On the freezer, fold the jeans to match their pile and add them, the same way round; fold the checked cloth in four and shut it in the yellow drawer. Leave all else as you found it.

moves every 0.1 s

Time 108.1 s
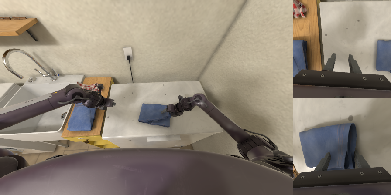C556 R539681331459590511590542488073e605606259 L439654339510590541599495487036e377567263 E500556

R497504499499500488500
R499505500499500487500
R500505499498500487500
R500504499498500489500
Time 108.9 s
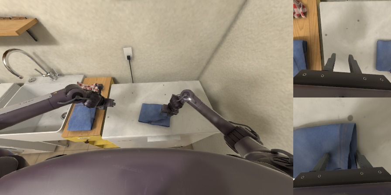C556 R539684331485599508598516487074e597608269 L439654339510590541599495487036e377567263 E500556

R500501499500500499500
hold
hold
hold
R497501500500500501493
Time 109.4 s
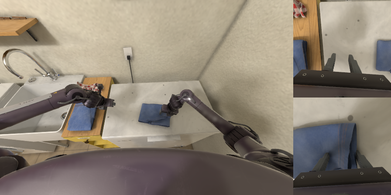C556 R538684332485599508598516487074e597608269 L439654339510590541599495487036e377567263 E500556

R494501500500500503500
hold
R499501499500500501504
R501501499500500500493
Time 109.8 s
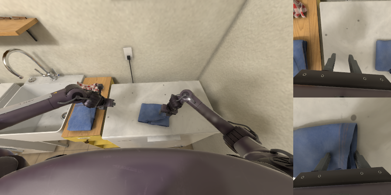C556 R537684332482598508597519487068e597608269 L439654339510590541599495487036e377567263 E500556

hold
hold
R501501499500500500504
hold
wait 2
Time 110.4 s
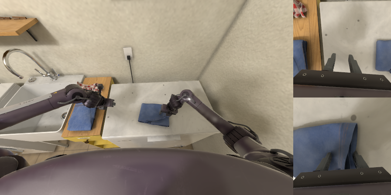C556 R537684332482598508597519487061e597608269 L439654339510590541599495487036e377567263 E500556

R501501498500500499497
hold
hold
hold
